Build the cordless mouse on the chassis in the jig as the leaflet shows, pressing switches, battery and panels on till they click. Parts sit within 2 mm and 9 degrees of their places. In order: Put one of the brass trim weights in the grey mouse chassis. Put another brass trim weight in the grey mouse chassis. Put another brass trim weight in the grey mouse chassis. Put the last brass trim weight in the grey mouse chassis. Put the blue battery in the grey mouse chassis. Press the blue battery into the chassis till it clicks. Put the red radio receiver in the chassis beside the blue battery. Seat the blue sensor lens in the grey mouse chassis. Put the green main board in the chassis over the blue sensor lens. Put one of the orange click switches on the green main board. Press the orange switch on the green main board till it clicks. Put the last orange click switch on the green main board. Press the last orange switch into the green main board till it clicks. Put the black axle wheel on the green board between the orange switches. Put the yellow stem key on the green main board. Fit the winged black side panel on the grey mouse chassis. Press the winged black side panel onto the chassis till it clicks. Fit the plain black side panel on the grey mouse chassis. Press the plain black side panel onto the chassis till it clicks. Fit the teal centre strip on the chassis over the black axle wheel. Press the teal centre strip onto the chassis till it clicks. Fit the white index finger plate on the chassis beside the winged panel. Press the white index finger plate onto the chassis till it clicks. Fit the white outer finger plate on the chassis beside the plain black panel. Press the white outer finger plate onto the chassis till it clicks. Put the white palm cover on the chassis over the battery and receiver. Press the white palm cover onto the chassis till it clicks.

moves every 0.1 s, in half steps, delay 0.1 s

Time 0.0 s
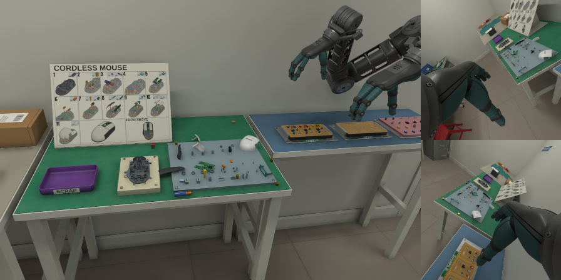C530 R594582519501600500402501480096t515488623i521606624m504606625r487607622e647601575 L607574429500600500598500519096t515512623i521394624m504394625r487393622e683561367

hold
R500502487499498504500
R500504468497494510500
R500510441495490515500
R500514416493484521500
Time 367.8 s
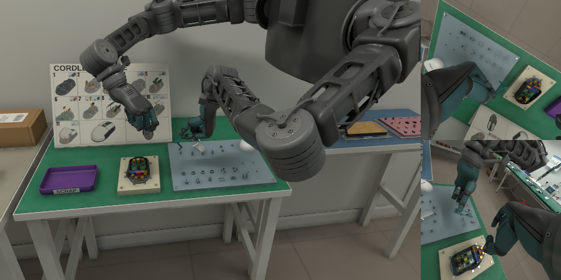C530 R458602445508599514584501446013t517527606i518567608m506543574r490540566e460539531 L481612458418549529449414502000t515459625i517446626m506456570r490459562e537564365

R513520551514472490500e500508496 L421512512503512563500
R509524534511476490500 L440510509502508553500
R504524519510482492500 L461508506501506539500
R502514508505490496500 L480504502501502522500
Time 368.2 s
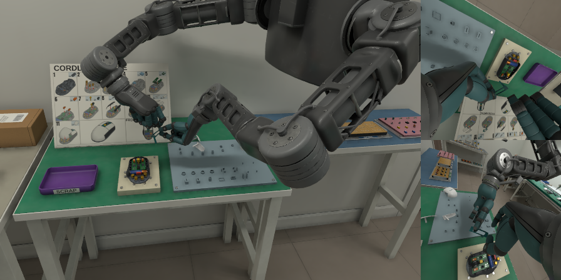C530 R460606455511597524593499462013t517527606i518567608m506543574r490540566e460540531 L467612461408513536487401503000t515459625i517446626m506456570r490459562e539567366

R502506501
R500500500
hold
L500502500
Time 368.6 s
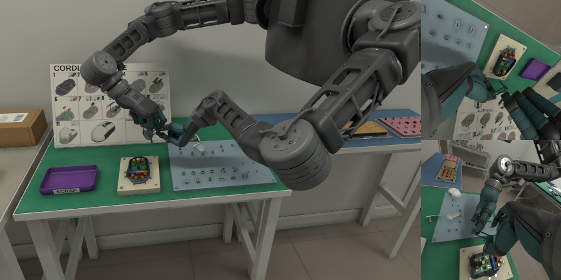C530 R461607456511596525594498465013t517527606i518567608m506543574r490540566e460541529 L465612461407507536494400503000t515459625i517446626m506456570r490459562e540569366

R500504500
R501514503499502502500
R501524506498502503500
R502534508
R502534508496500502500
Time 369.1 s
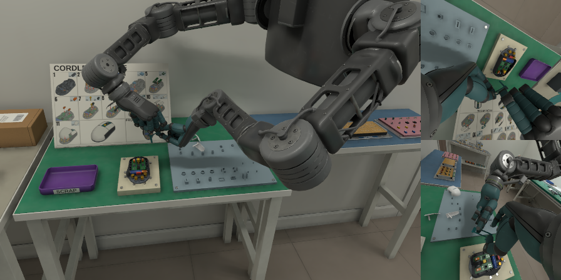C530 R461609456510596525593499464013t517527606i518567608m506543574r490540566e460542530 L465613461407507536493400503000t515459625i517446626m506456570r490459562e540569366

R503530507
R502518504
R501508503
hold
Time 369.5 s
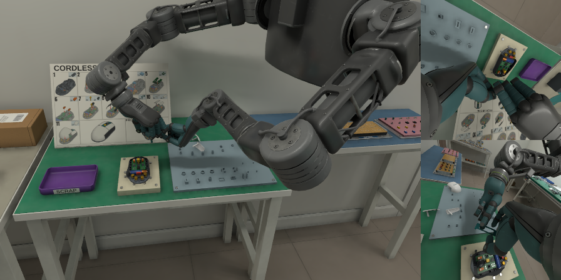C530 R461615457510597523593499464013t517527606i518567608m506543574r490540566e461544531 L465613461407507536493400503000t515459625i517446626m506456570r490459562e540569366

hold
R500502500501502498500
R499502502
hold
hold
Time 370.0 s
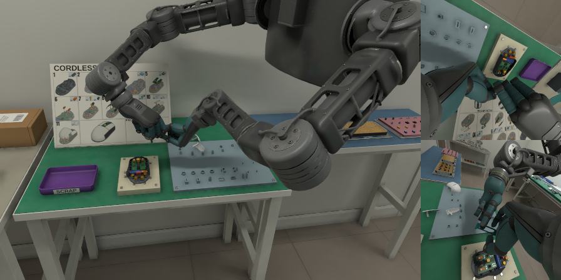C530 R461616457510597523593499463013t517527606i518567608m506543574r490540566e461544531 L465613461407507536493400503000t515459625i517446626m506456570r490459562e540569366

hold
Rt500505500i500495500
hold
Ri500495500
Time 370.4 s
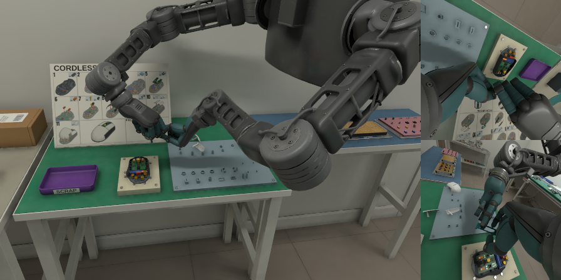C530 R461616458511597523593499463010t517529606i518565608m506543574r490540566e461544531 L465613461407507536493400503000t515459625i517446626m506456570r490459562e540569366

Ri501495500
Rt500501500i501495500
Rt500501500i500497500
Rt500499499i500499498m500500499r500500499
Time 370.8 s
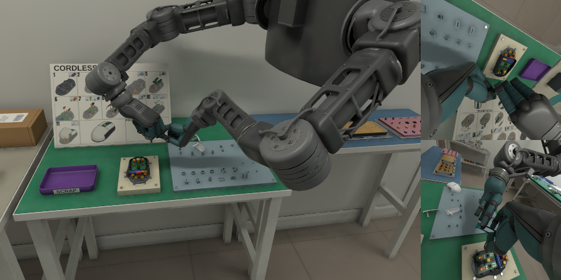C530 R461616458511597523593499463005t517532606i518560609m506543574r490540566e461544531 L465613461407507536493400503000t515459625i517446626m506456570r490459562e540569366

Rm500500498r500501498
Rt500502499i500497499m500500497r500500497
hold
Rm500500498r500500498
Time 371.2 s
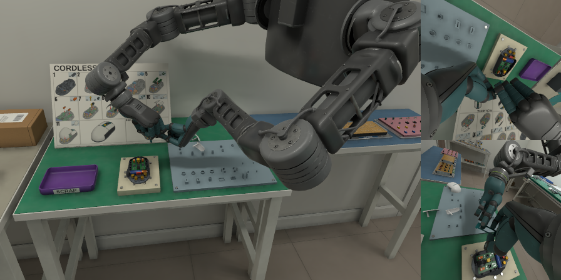C530 R461616458510597523593499463006t517531606i518560607m506543573r490541565e461544531 L465613461407507536493400503000t515459625i517446626m506456570r490459562e540569366

Rt500501500
hold
Rm500500499
Lt501498499i500502499
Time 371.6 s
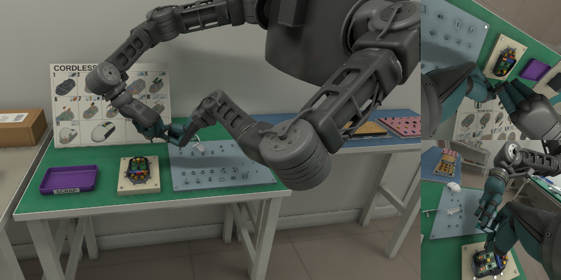C530 R461616458510597523593499463004t517532607i518559608m506543571r490541563e461544531 L465613461407507536493400503000t515459625i517446626m506456570r490459562e540569366

Lt500499500i500501500
Lt500502500i500498500
Lt500504500i500496500
Lt500507499i499493499m500500501r500500501
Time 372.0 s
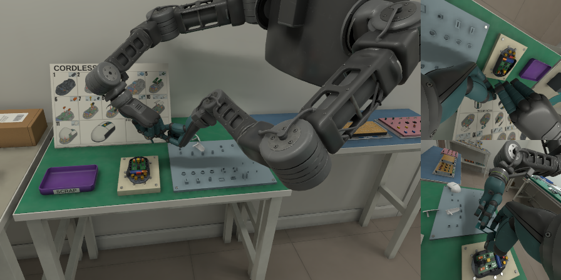C530 R461616458510597523593499463003t517532607i518558608m506543570r490541563e461544531 L465613461407507536493400503000t515461625i517445626m506456570r490459562e540569366

Li499494499m500500503r500500503
Lt500503500i499497500m500500502
Lm500500502r500500503
L506500499i500501500m500500502
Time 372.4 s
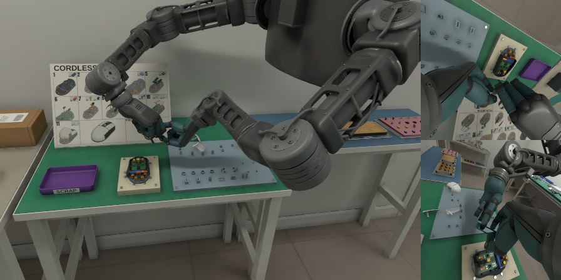C530 R461616458511597523593499463003t517532607i518558608m506543570r490541563e461544531 L465613461407507536493400503003t515466624i516439626m506456572r490459564e540569366

Rt500502499 L516498494
L531498489
L544496483
L540496485
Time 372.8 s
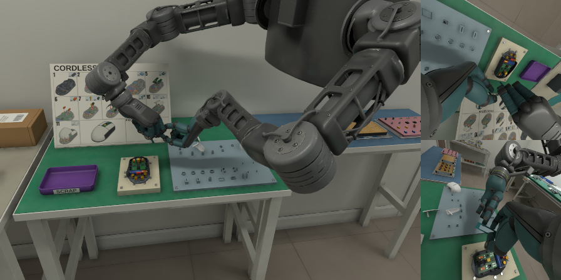C530 R461616458511597523593499463003t517533607i518558608m506543570r490541563e461544531 L469612459407508536493400503002t515466625i516441625m506456574r490459566e542569364

L521498492
R500500500
hold
hold
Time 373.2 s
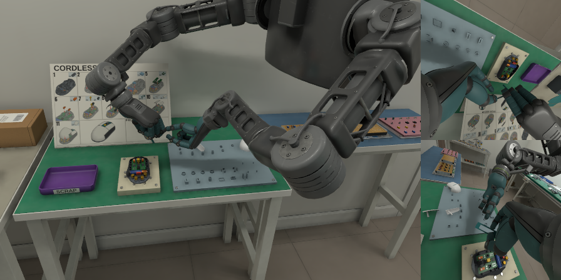C530 R461616458511597523593499463003t517533607i518558608m506543570r490541563e461544531 L473612458407507536493400503002t515466625i516441625m506456574r490459566e545570362

R497502498493486500500 L499500502512494489500
R489504498487472499500e498498485 L495502508525488476500
R474514493481458500500e497502467 L484504518537482464500
R461526487480452502500e498508454 L474508531545478460500
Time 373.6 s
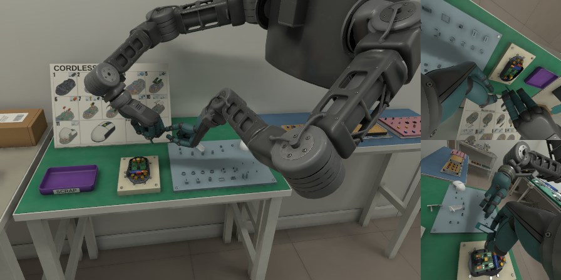C530 R460616457509598519597496475003t517533607i518558608m506543570r490541563e461545530 L473612458406514532483402492002t515466625i516440625m506456574r490459566e545570362

R457548485481446504500e502520444 L465514544547472459500
R461564487481448504500e504524441 L457520556547468459500
R474570493485456505500 L451524566546464461500
R485560498490468505500 L445526572546462465500
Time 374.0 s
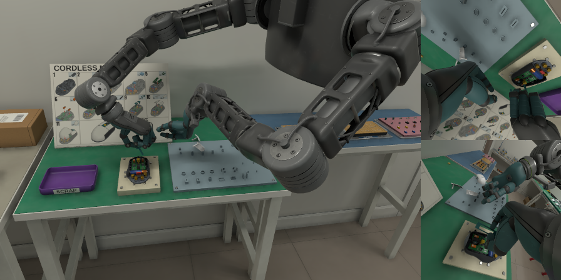C530 R451627454503600506599497511003t517533607i518558608m506543570r490541563e461548520 L465616467407532521462419455002t515466625i516440625m506456574r490459566e542574370

R494536498495482504500 L440530576545458470500
L440532576543456473500
R500500500499500502500 L450526563534462479500e488518587
L463518547523470486500e484502559
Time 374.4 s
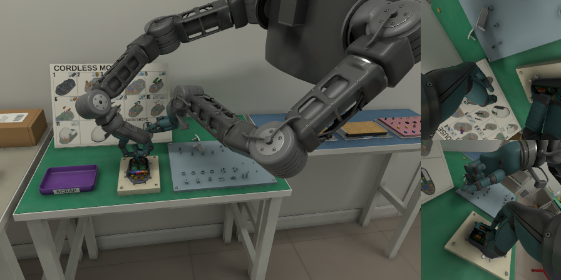C530 R450633454501600503598499522003t517533607i518558608m506543570r490541563e462551515 L453623481412547506466446423002t515466625i516440625m506456574r490459566e539581389

L481510523511484493500e488496530
L493504507e496498510
Le501498498
hold
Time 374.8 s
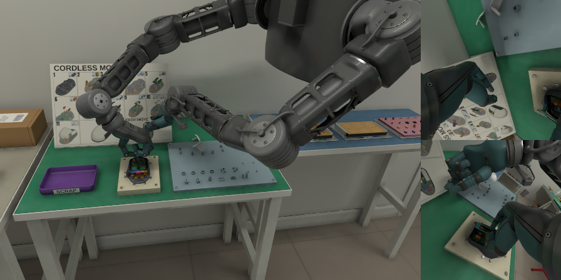C530 R450633454500600503598499521003t517533607i518558608m506543570r490541563e462551516 L450625486414551501471454416002t515466625i516440625m506456574r490459566e537581397

hold
hold
R500500500497500505500
R500500500495500511500
R502498501494502520500
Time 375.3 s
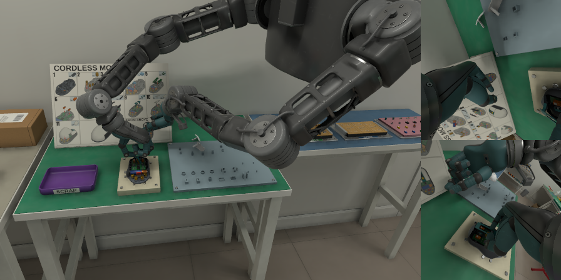C530 R450633454500600503598499521003t517533607i518558608m506543570r490541563e462551516 L450625486414551501471454416002t515466625i516440625m506456574r490459566e537581397

R502500501495502527500
R503500499491502532500
R503500499491502532500
R503500499492502523500
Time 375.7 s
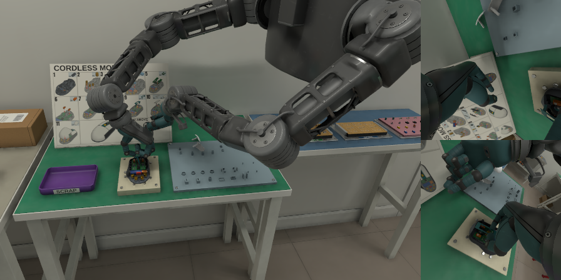C530 R450633453485599499597515520003t517533607i518558608m506543570r490541563e461548523 L450625486414551501471454416002t515466625i516440625m506456574r490459566e537581397

R502500501495500516500e496484514
R500500500497500508500
hold
hold
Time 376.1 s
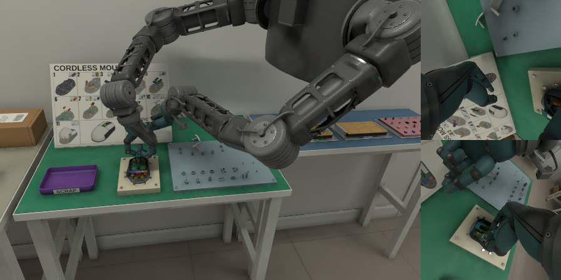C530 R450633453469595494593531519003t517533607i518558608m506543570r490541563e461545527 L450625486414551501471454416002t515466625i516440625m506456574r490459566e537581397

hold
hold
R503502499499500502500
R503504499500500504500
R502506501
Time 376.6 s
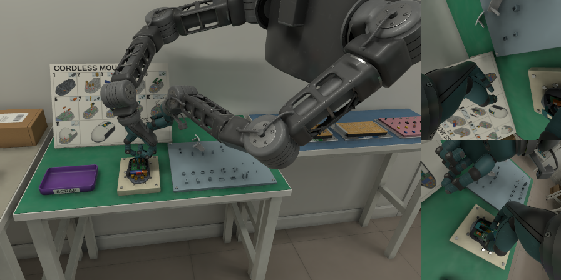C530 R450633453468595494593532518003t517533607i518558608m506543570r490541563e461545527 L450625486414551501471454416002t515466625i516440625m506456574r490459566e537581397

R500508500
R500508500
R500510500
R499510502
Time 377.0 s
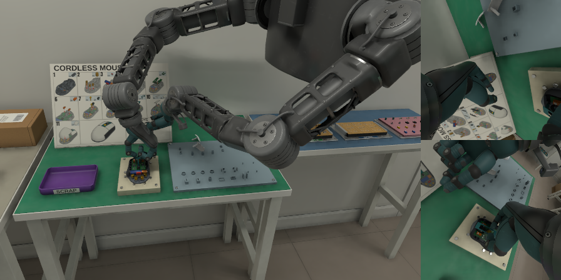C530 R450635453467594494592534518003t517533607i518558608m506543570r490541563e461546527 L450625486414551501471454416002t515466625i516440625m506456574r490459566e537581397

R499510502
R500508500
R500506500
hold
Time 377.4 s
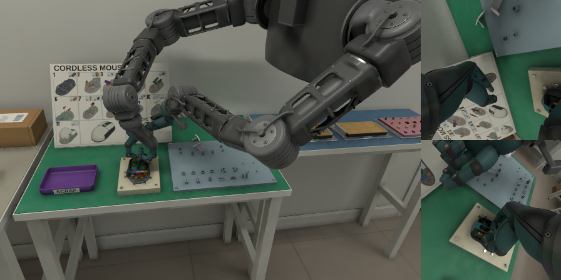C530 R450636453467594494592533518003t517533607i518558608m506543570r490541563e461547527 L450625486414551501471454416002t515466625i516440625m506456574r490459566e537581397

hold
Ri500499500
Rt500500499
Rt500499500i500501500
Rt500496501i500503500
Ri499504500
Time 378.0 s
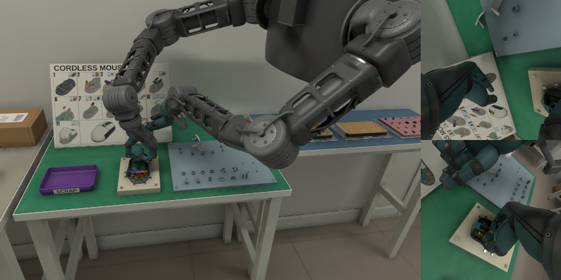C530 R450637453467594494592533518004t517532607i518558608m506543570r490541563e461547527 L450625486414551501471454416002t515466625i516440625m506456574r490459566e537581397

Rt500499500
hold
Rt500501499
Ri500501500
R503494499i500501500
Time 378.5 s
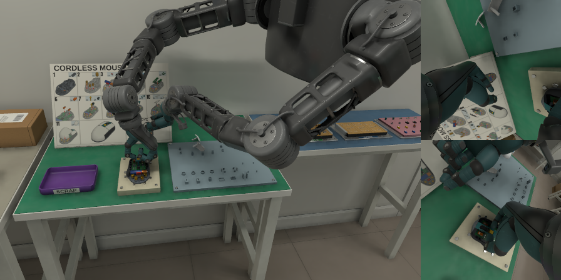C530 R450637453467594494592533518007t517530607i518562608m506543570r490541563e461547527 L450625486414551501471454416002t515466625i516440625m506456574r490459566e537581397

R507486500
R509476501i500502500m500500501r500500501
R511472502i500501500m500500503r500500502
R506480502r500500503
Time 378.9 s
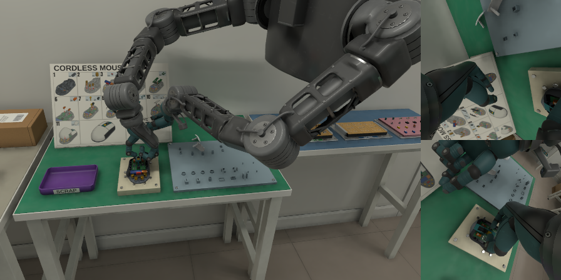C530 R451634454467594494592534518008t517530606i518563608m506543570r490541563e461546528 L450625486414551501471454416002t515466625i516440625m506456574r490459566e537581397

Rm500500503
R500498500
hold
hold
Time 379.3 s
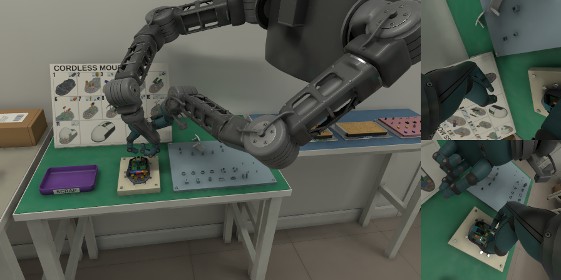C530 R452631454467594494592534518008t517530606i518563608m506543574r490541566e461545529 L450625486414551501471454416002t515466625i516440625m506456574r490459566e537581397

Le508510505
L499498502e522524518
Le534534529
L501498503502500501500e539536536
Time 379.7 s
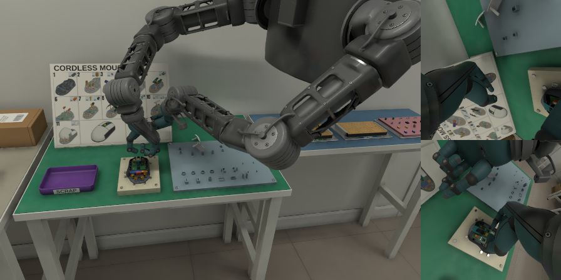C530 R452631454467594494592534518008t517530606i518563608m506543574r490541566e461545529 L449625486414551501471454416002t515466625i516440625m506456574r490459566e539583398

Le542536538
Le534528536
hold
hold
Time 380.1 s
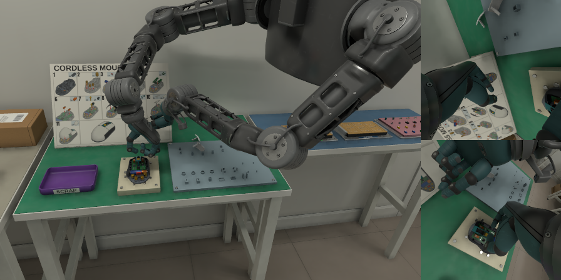C530 R452631454467594494592533518008t517530606i518563608m506543574r490541566e461545529 L450625486414551502471454416002t515466625i516440625m506456574r490459566e547590406

L497500498
L498500499
hold
Rt500498500i500502500
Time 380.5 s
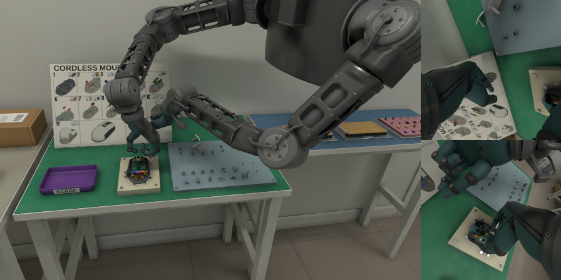C530 R452631454467594494592534518008t517530606i518563608m506543574r490541566e461545529 L449625486414551501471454416002t515466625i516440625m506456574r490459566e547591406

R499498497503500492500t500497500i499503500
R496496495506500480500t500497500
R490496489509498468500
R489498484510498461500
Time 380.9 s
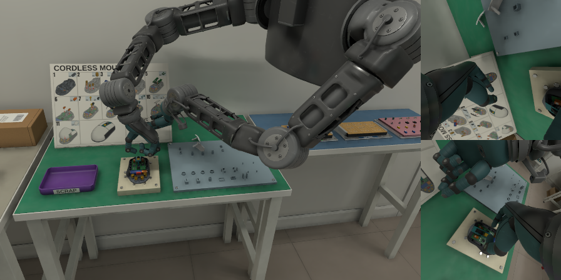C530 R452631453475597497595525519012t517528606i517566608m506543574r490541566e461546527 L450625486414551501472454416002t515466625i516440625m506456574r490459566e547591406

R492502483509498463500
R496504488508498469500
R496504495505498482500
R498502499
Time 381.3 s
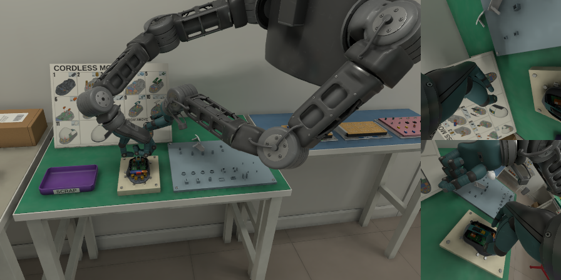C530 R451631451499600502598500521013t517527606i517566608m506543574r490541566e462550515 L449625486414551501472454416002t515466625i516440625m506456574r490459566e547591406

hold
hold
hold
R497504508499502502500
R496508514
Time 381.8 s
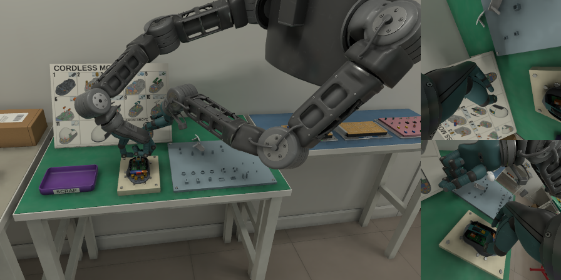C530 R451631450501600502598499521013t517527606i517566608m506543574r490541566e462550513 L449625486414551501471454416002t515466625i516440625m506456574r490459566e547591406

R497516517499502502500
R497522512
R498524506
R498520503
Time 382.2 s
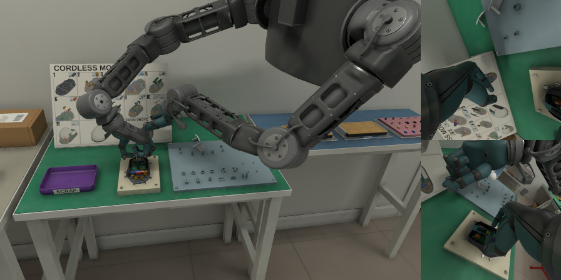C530 R450634453500600502598500520013t517527606i517566608m506543574r490541566e462552516 L449625486414551502471454416002t515466625i516440625m506456574r490459566e547591406

hold
R500504500
hold
hold
Rt500505500i501495500
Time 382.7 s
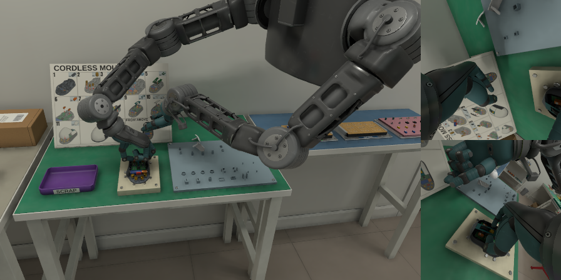C530 R450637454500600502598500520013t517527606i517566608m506543574r490541566e463553515 L449625486414551501471454416002t515466625i516440625m506456574r490459566e547591406

hold
Ri501495500
Ri500495500
Rt500501500i500495500
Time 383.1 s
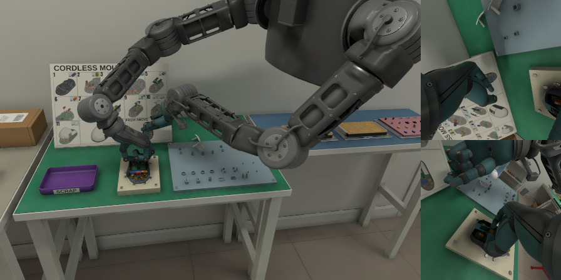C530 R450637454500600502598500520006t517532606i518562608m506543574r490541566e463553515 L449625486414551501471454416002t515466625i516440625m506456574r490459566e547591406

Rt500498500i500497500
Rt500498499i500499498m500500499r500500499
Rt500499499m500500498r500500498
Rt500501500i500498499
Rm500500498r500500498
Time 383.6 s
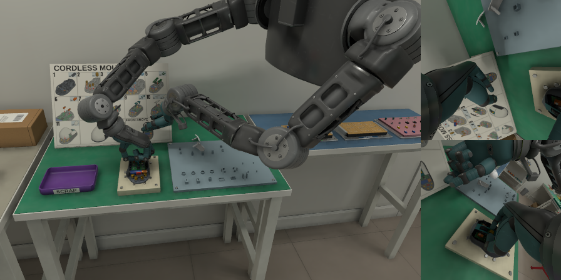C530 R450637454500600502598500520006t517531606i518559608m507543573r490541565e463553515 L450625486414551501471454416002t515466625i516440625m506456574r490459566e547591406

Rt500501500m500500498
hold
hold
hold
hold
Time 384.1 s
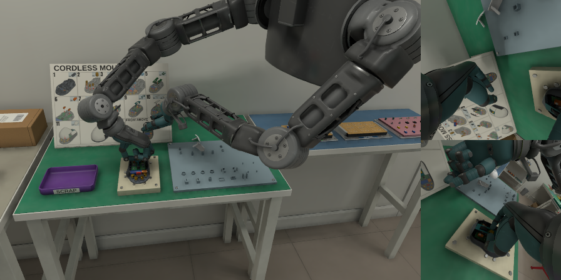C530 R450637454499600502598500520004t517532606i518559608m507543570r490541563e463553515 L450625486414551501471454416002t515466625i516440625m506456574r490459566e547591406

hold
hold
hold
hold
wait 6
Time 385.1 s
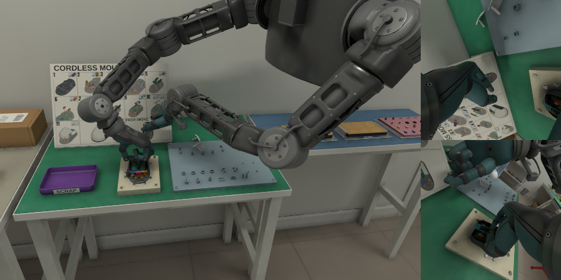C530 R450637454499600502598500520004t517532606i518559608m507543570r490541563e463553515 L450625486414551501471454416002t515466625i516440625m506456574r490459566e547591406

hold
hold
hold
hold
